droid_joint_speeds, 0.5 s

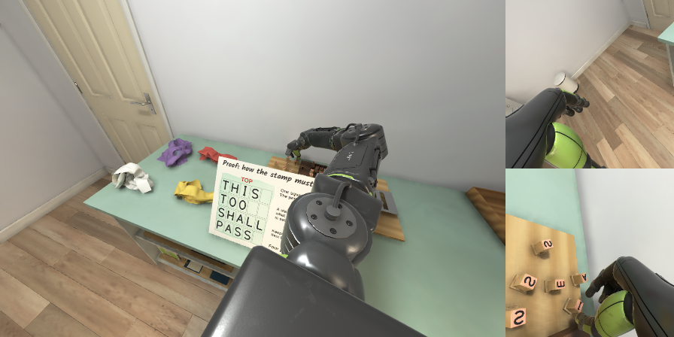R joints 90 100 -123 58 95 -23 -11, 230 -835 61, -17 -27 -95, 85 -52 -1, 13, tips 15 27 124, 15 66 125, 7 43 74, -10 40 66, -22 39 59. L joints 91 52 -57 100 70 -97 40, 525 267 374, 0 0 -100, -100 0 0, 96, tips 15 12 123, 21 -106 124, 4 -106 125, -13 -107 122, -28 -104 102. Torso joints 454. Base. Head -60 40. Camera 64 -76 613, 38 -66 -65, -87 -50 0

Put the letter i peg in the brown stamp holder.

[-0.01, -0.09, -0.22, -0.08, 0.23, 0.17, -0.07, 0.86, 0.000, 0.000, 0.000, 0.000, 0.000, 0.000, 0.000, 0.000, 0.000, 0.000, 0.000, 0.000, 0.000, 0.000, 0.000, 0.00, 0.00, 0.00, 0.00, 0.00, 0.00, 0.00, 0.00, 0.000, 0.000, 0.000, 0.000, 0.000, 0.000, 0.000, 0.000, 0.000, 0.000, 0.000, 0.000, 0.000, 0.000, 0.000, 0.000, 0.000, 0.000, 0.000, 0.00, 0.00]
